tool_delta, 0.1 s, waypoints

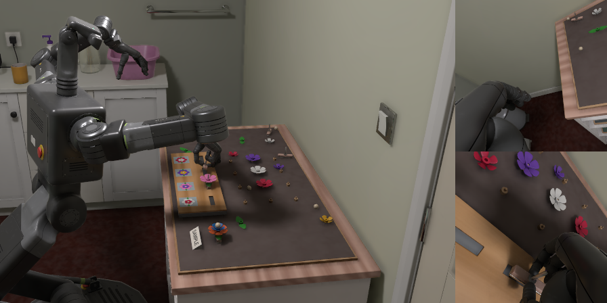R -63 845 1625, -23 95 -21, 96 25 10, 3, tips 18 34 106, 18 57 108, 6 45 63, -10 43 56, -22 42 51. L -369 629 2010, 0 100 0, -84 0 -54, 96, tips 15 12 123, 21 -106 124, 4 -106 125, -13 -107 122, -28 -104 102. Base. Camera 893, 1 43 90, 100 -2 0

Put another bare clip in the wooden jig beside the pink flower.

R501502509499500499497t500504497i501494496m500499500r500500500l500500500 L501500500500500500500 B500500500
